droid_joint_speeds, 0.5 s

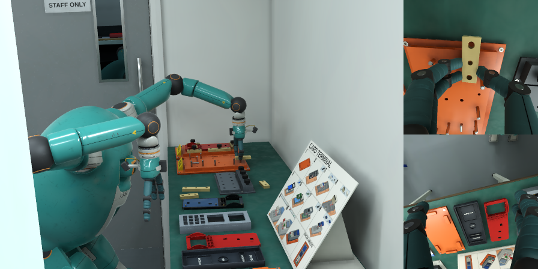R joints 121 120 -79 134 114 -93 -49, 324 -369 170, 0 1 -100, 0 100 1, 126, tips 0 -75 146, 12 74 147, -12 74 147. L joints 127 90 -118 83 -71 70 -67, 531 483 53, 1 5 -100, 19 -98 -4, 17, tips 0 16 143, 12 -18 146, -12 -18 146. Torso joints 384. Base. Camera 639 -1674 720, -12 96 -25, 99 12 -4

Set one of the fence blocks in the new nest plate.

[0.00, -0.01, 0.00, 0.00, 0.00, 0.00, 0.00, 0.00, 0.000, 0.000, 0.000, 0.000, 0.000, 0.000, 0.000, 0.000, 0.000, 0.00, 0.00, 0.01, -0.01, 0.00, 0.01, -0.01, 0.98, 0.000, 0.000, 0.000, 0.000, 0.000, 0.000, 0.000, 0.000, 0.000, -0.001, 0.000, 0.000, 0.000]
